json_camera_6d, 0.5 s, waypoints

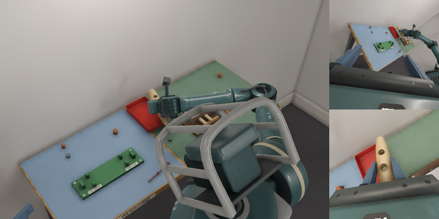R -26 -23 1465, -23 -5 97, 95 -22 22, 35. L -384 257 942, 25 -36 90, 91 -24 -35, 110. Base. Camera 1087, 0 -72 -70
{"right": {"position": [-0.026, -0.023, 1.465], "rotation": [-0.198, -0.975, -0.101, 0.952, -0.216, 0.216], "gripper": 0.035}, "left": {"position": [-0.384, 0.257, 0.942], "rotation": [-0.340, -0.903, -0.262, 0.906, -0.240, -0.349], "gripper": 0.110}, "base": [0.000, 0.000, 0.000]}

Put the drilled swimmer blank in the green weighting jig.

{"right": {"position": [-0.084, 0.034, 1.406], "rotation": [-0.504, -0.826, -0.252, 0.625, -0.550, 0.554], "gripper": 0.001}, "left": {"position": [-0.384, 0.257, 0.941], "rotation": [-0.340, -0.903, -0.262, 0.906, -0.240, -0.349], "gripper": 0.110}, "base": [0.000, 0.000, 0.000]}
